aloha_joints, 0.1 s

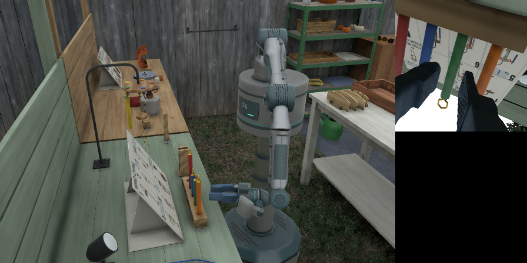R joints -51 104 50 89 -89 -27, 598 309 896, 79 -61 0, 61 79 0, 28. Torso joints 426. Base. Camera 1190 1118 1676, -49 -75 -45, -83 56 -2
[-0.887, 1.808, 0.868, 1.550, -1.556, -0.464, 0.31, 0.426, 0.000, 0.000, 0.000]

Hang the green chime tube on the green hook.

[-0.881, 1.806, 0.869, 1.545, -1.554, -0.464, 0.31, 0.426, 0.000, 0.000, 0.000]
